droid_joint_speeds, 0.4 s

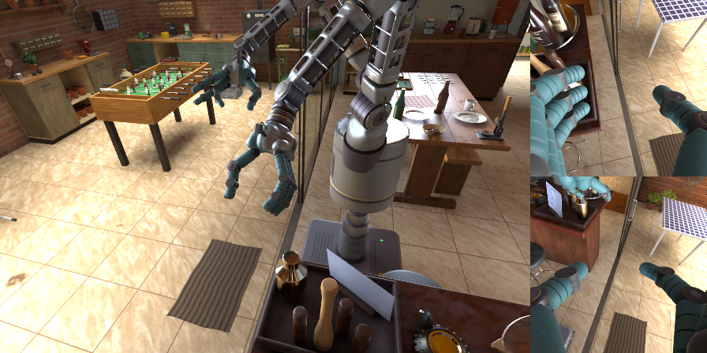R joints -12 33 12 100 50 52 -31, 585 294 353, -16 89 -43, 96 25 16, 91, tips 0 -70 232, 37 164 207, 0 50 235, -37 164 207. L joints 37 -9 -4 135 73 -39 31, 351 768 261, 16 76 -63, 98 -21 0, 116, tips 0 76 232, 37 -69 235, 0 -69 235, -37 -69 235. Torso joints 232. Camera 97 1381 805, 26 -77 -58, -96 -28 -6

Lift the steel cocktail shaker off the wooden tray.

[-0.40, 0.25, -0.09, -0.49, -0.33, 0.15, 0.60, 0.65, 0.000, 0.038, 0.000, 0.000, 0.000, 0.000, 0.000, -0.009, 0.000, 0.000, 0.000, 0.000, -0.06, 0.38, 0.08, -0.07, 0.22, -0.67, 0.57, 0.44, 0.000, 0.000, 0.000, 0.000, 0.000, 0.000, 0.000, 0.000, 0.000, 0.000, 0.000, 0.000, 0.000]
